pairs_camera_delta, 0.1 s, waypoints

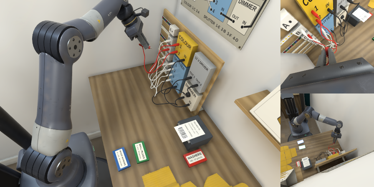R 28 -230 765, 53 61 59, -13 75 -65, 11. Base. Camera 719, 2 -65 -76

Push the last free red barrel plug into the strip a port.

position x=+70 y=-63 z=-7 rotation rx=+0.8 ry=-12.8 rz=-23.4 grip=-10 | base forward=+0 left=+0 turn_left=+0.0
